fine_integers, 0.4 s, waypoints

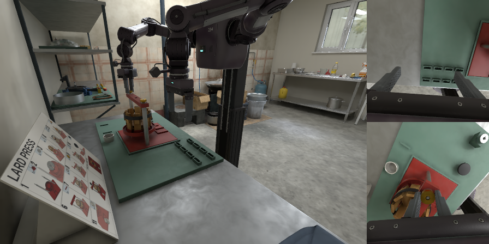R 555 -157 270, 0 0 -100, -80 -60 0, 28. L 505 331 264, 0 0 -100, 0 -100 0, 110. Base. Camera 785 830 451, -48 -80 -36, -86 51 0
55457,-15712,27010,-28056,14130,-24,2801,50503,33129,26421,31395,3,-34,11000,0,0,0

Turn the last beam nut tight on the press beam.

55447,-15669,26946,-19157,24918,-25,0,50532,33122,26447,31404,1,-21,11000,-2,2,3
